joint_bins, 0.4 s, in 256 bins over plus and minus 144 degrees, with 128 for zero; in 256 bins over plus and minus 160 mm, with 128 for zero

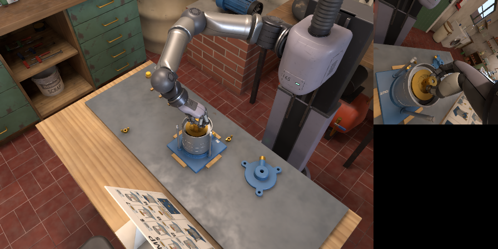R joints 107 46 72 83 -41 -85 -89, 474 -122 1022, 0 0 -100, -51 86 0, 18, tips 12 25 104, 20 56 105, 5 55 104, -8 34 53. Torso joints 784. Base. Camera 883 306 1755, -41 -47 -78, -74 68 -3

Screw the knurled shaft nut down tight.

138 138 120 146 112 152 173 6 128 129 127 128 126 127 129 127 128 128 128 127 129 128 128 128
